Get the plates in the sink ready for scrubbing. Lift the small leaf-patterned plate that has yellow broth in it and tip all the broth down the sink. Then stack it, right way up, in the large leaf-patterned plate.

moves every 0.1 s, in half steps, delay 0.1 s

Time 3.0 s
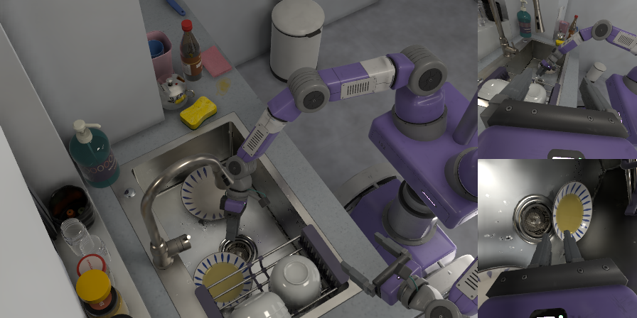C558 R486884422487577438480436426027e539783485 L561784371441533574577496564094e641730377

R495518492502498504500
hold
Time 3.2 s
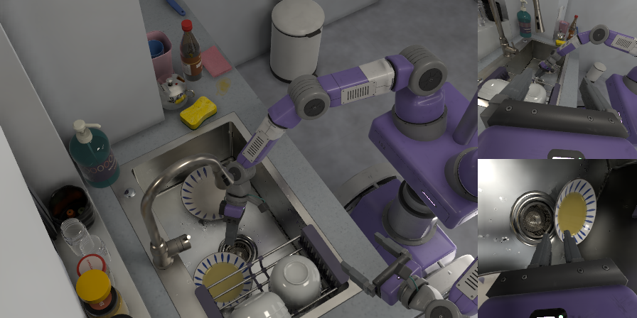C558 R485887421486578439482437425027e540788483 L561784371441533574577496564094e641730377

hold
R500500500
R499510490
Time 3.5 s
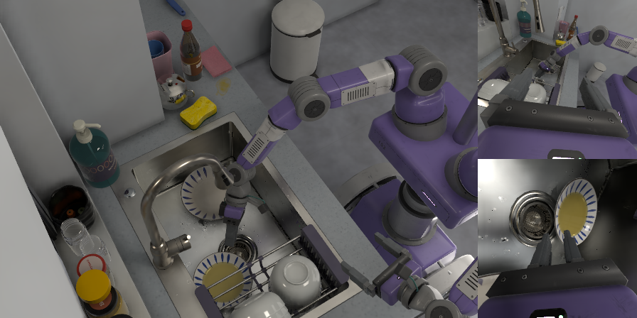C558 R485887421486578439482437425027e540789482 L561784371441533574577496564094e641730377

R497522482
R497532475
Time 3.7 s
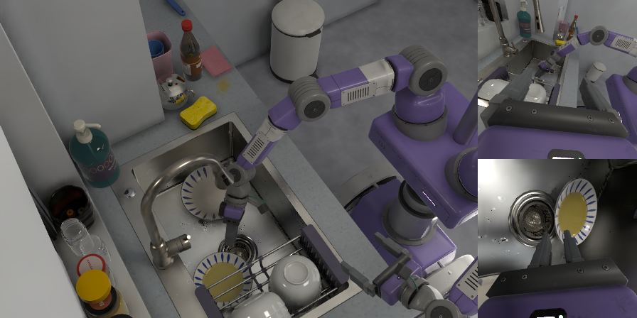C558 R485888420485577438482437425027e540790482 L561784371441533574577496564094e641730377

R495534474
R496530476
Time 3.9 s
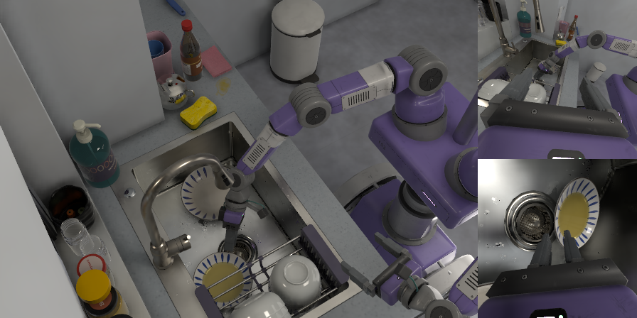C558 R485891417486578439482437425027e541794479 L561784371441533574577496564094e641730377

R494524480
R496520484
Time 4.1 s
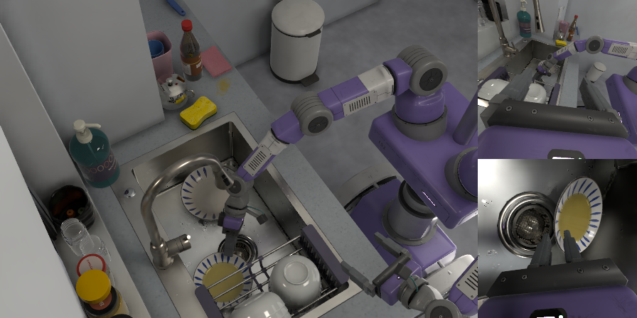C558 R484895415486578439482437425027e543800477 L561784371441533574577496564094e641730377

R497516486
hold
